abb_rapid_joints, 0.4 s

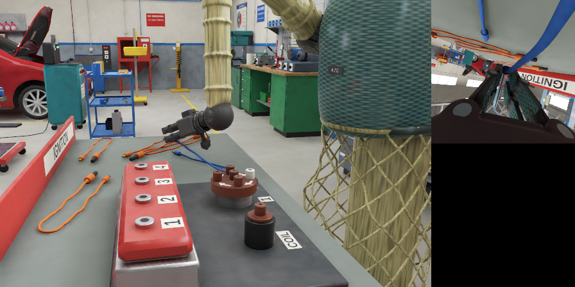R joints 121 -7 14 114 -92 -76 -7, 666 -260 95, 27 -88 -38, 96 29 0, 14. Torso joints 731. Base. Camera 1167 868 384, -50 -83 -25, -86 51 0
MoveAbsJ [120.6,-7.2,14.4,114.1,-91.5,-76.1,-7.3], vmax, fine, tool0;
g_MoveTo 14.5;
Set_torso [731.3];
Set_base [0.0,0.0,0.0];

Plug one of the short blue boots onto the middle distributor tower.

MoveAbsJ [129.9,0.4,24.2,114.2,-85.0,-69.7,-20.5], vmax, fine, tool0;
g_MoveTo 0.0;
Set_torso [732.8];
